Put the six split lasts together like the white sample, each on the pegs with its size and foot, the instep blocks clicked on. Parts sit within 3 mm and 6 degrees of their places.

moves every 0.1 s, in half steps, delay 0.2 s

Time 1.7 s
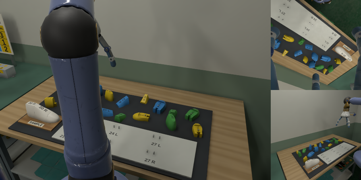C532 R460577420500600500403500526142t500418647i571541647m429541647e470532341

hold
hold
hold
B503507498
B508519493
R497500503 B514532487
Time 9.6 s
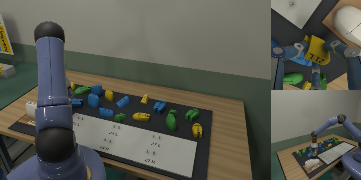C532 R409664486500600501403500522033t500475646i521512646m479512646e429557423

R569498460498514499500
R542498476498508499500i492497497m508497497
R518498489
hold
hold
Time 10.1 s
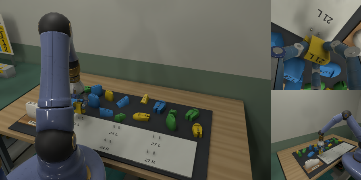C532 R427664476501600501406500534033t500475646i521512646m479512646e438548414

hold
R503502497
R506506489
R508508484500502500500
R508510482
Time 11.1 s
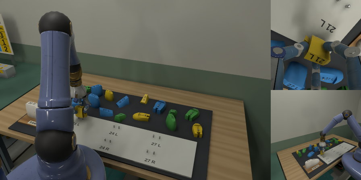C532 R430667471501600500406501535033t500475646i521512646m479512646e439548413

R500510500
R500514500
R500516500
R500518500
R500514500
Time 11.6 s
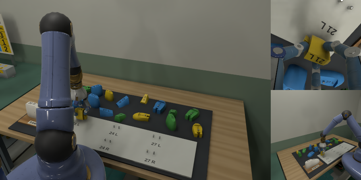C532 R430670471501600501406500535033t500475646i521512646m479513646e439548414

R500508500
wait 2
Rt500503499i496499499m504499499
Rt500501500i499500500m500500501
Rt500499500i501500500m499500500
Rt500498500i501501500m499501500
Rt500497500i502501500m498501500
Rt500497500i502502500m498502500
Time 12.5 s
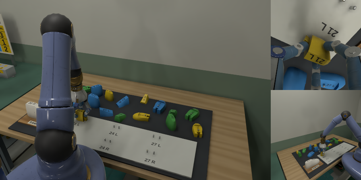C532 R430673471501600501406500535035t500474646i522513646m478513647e439550416

Rt500497500i503502500m497502500
hold
Rt500498500i502501500m497501500
Ri502501500
R500492500
R500478500
R502460501
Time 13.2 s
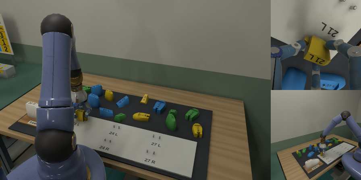C532 R430673471501600501406500535045t500469646i526515646m474516647e438550416

R503444503500498500500
R506446519500486500500t500494500i505503500m495503500
R514464545498470499500t500493500i506503500m494503500
R525484576497452501500
R532496604497432501500
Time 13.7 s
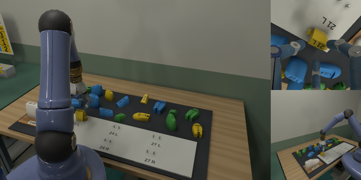C532 R430661473501600501404500529051t500466647i529517646m471517647e440546411

R536500612500426500500
R535502607501430498500
R526504583503446499500
R516512552502464501500
R508512526502482501500
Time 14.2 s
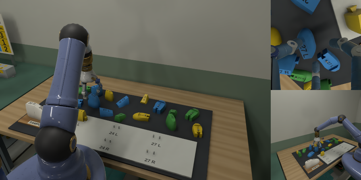C532 R439661499501600499404500471059t500462647i533519646m467519647e448560426

hold
hold
hold
R500500500
R500506500
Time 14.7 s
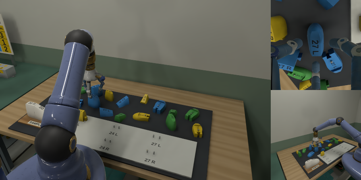C532 R440662504500600500408500460059t500462647i533519646m467519647e450566431

R500514500
R500528500500498500500
R500542500
R502546501501498498500t500505500i496498500m504498500
R503534499501498498500
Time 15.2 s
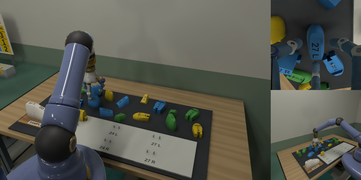C532 R440667504500600500409500459059t500462646i533519646m467519647e450567432

R500520500502498501500t500505500i496498500m504498500
Rt500505500i496498500m504498500
Rt500505500i496498500m504498500
Rt500505500i496498500m504498500
Rt500505500i496498500m504497500
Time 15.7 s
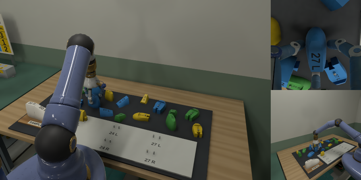C532 R441673504501600500409501458047t500469646i528516646m472516647e450570434

Rt500501499i498499499m502499499
Rt500504498i494496498m506496498
Rt500506498i492495497m509495497
R501494498t500507498
R501484498i492495497
R500466500
R500448500e492476487
R500444500
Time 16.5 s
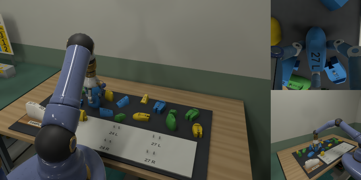C532 R441672504501600500409501458042t500472646i526515646m475515647e450569433

R500456500
R500474500
R500488500
hold
hold
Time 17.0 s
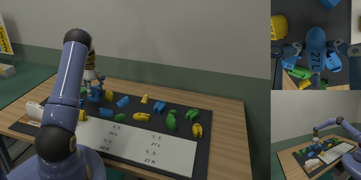C532 R441661504501600501409501458042t500472646i526515646m475515647e449565430

hold
R514498490500512500500
R529496476500528500500
R555496456500552500500
R574498439500572500500
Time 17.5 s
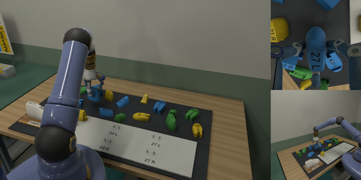C532 R442661503501600500407501464042t500472646i526515646m475515647e449564430

R591498426500586500500
R596498423500592500500
R597498421498594499500
R597498421498594499500
R597498421498594499500
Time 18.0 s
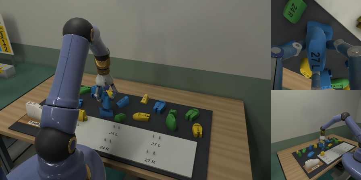C532 R463660486501600501406500533042t500472646i526515646m475514646e454553419

R597498421498594499500
R597498421498594499500
R597498421500594500500
R597498421500592500500
R597500421498594499500
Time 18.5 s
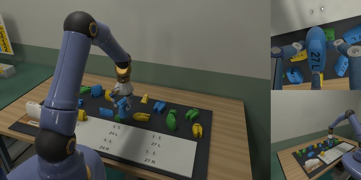C532 R489660465501600500464501593042t500472646i526515646m475514646e458547409

R596500423498594499500
R596500423500594500500e523506495
R594500424500588500500e523508500
R585502432498580499500
R562512447498562499500
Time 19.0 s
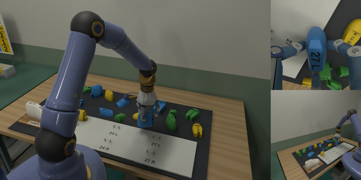C532 R514660444500600500548500588042t500472646i526515646m475514646e464546405

R541520466500540500500i493494497m507495497
R518514485500518500500
R506504496
hold
hold
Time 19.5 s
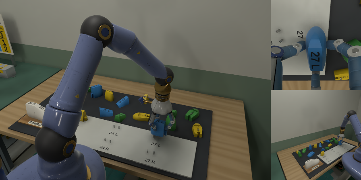C532 R526664434499600499579501562041t500472646i526515646m475514646e470549406

hold
R499504497
R497510497499500504500
R497512497
R499512497
R499510497501500503500
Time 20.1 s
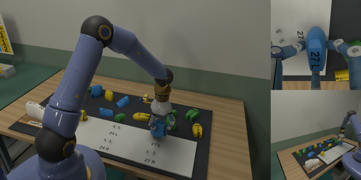C532 R526665434499600499578502562041t500472646i526514646m475514646e471550407

R501512498
R502514501
R500516500
R498516499
R500512500
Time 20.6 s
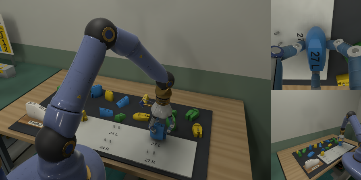C532 R526668433497600499578503562041t500472646i526514646m475514646e473551408

R500506500
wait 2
R500502500t500503499i496497499m503498499
Rt500499500i499500500m500499500
Ri501500500m499500500
Rt500498500i502501500m499501500
Rt500498500i502501500m498501500
Rt500497500i503501500m497502500
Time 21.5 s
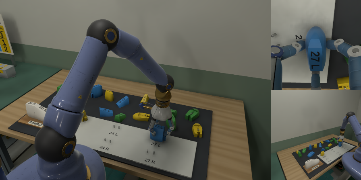C532 R526671433497600499578503562044t500470647i528515646m474514646e474553409

Rt500495500i504503500m495503500
Ri503502500
hold
hold
R500492500m499501500
R500478500
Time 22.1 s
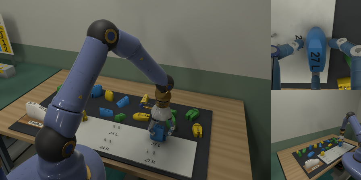C532 R526671433497600499578503562055t500464647i532518646m469517646e474553409

R500460500
R500442500
R502444505
R510462514
R526482534501500498500t500502500i497499500m502499500
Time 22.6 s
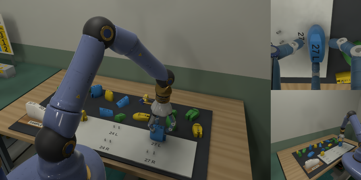C532 R526664434497600499578503562056t500464647i532518646m469518646e471549406

R547496561t500506499i493496499m507496499
R560502578501502498500t500502500i498499500m502499500
R566506586501502498500t500499500i501501500m499501500
R556512576503502497500m497502501
R540520556
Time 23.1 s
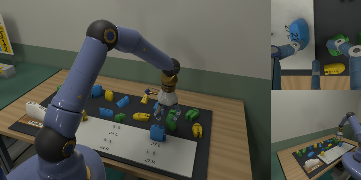C532 R535659445498600499579503562047t500468646i527516646m472516646e475555411

R523520531
R509512511
R501504503
R500500500501500498500
hold
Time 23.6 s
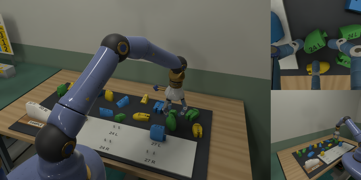C532 R544662457499600500579501561054t500465646i530518646m469518647e482566418

R500504500
R500514500
R500530500500498500500
R503546499
R503548499t500505500i496498500m505497500
